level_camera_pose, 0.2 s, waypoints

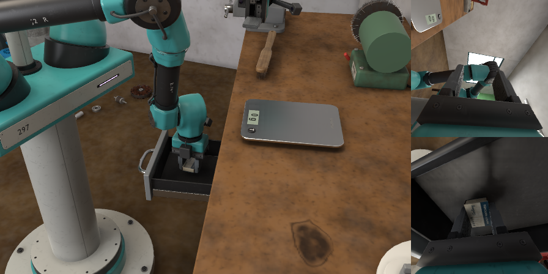R -47 819 1013, -1 100 0, 95 1 -31, 37. L 112 370 1053, -28 1 -96, 0 -100 -1, 60. Camera 1365, 0 58 82, 100 0 0
R488705503499600500595501469037 L528593513472501404500400499060

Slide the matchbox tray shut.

R488706503499600500595501469032
